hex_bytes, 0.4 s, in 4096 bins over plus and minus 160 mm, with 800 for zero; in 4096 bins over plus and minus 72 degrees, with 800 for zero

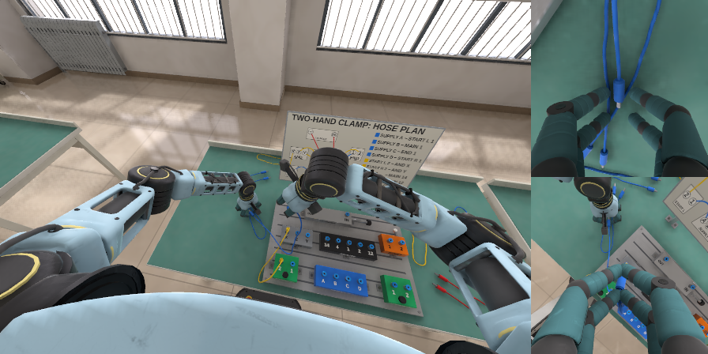R 70 455 237, -16 96 23, 82 0 57, 0, tips 19 -2 130, 19 6 132, -19 6 131, -19 -5 132. L -77 758 365, 0 100 0, -81 0 -58, 22, tips 18 19 131, 19 -19 131, -19 -19 131, -19 19 131. Base. Camera 765, 0 81 59, 100 0 0

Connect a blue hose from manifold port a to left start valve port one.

800800800800800800FFF8008008008008008008008008008008008008017FA7FD800800800E508007C180080083F7FF8008427FF8007CE7FF800800800
